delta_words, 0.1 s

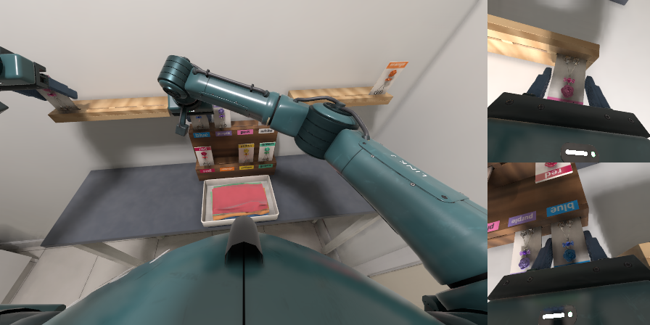R -146 296 467, -7 80 59, -99 -1 -10, 55. L -483 192 410, -7 75 66, -99 0 -11, 63. Base. Head 0 48. Camera 542, 0 74 67, 100 0 0

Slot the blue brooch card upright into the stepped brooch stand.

R down 2 open 15 L right 0 B500500500 E500499
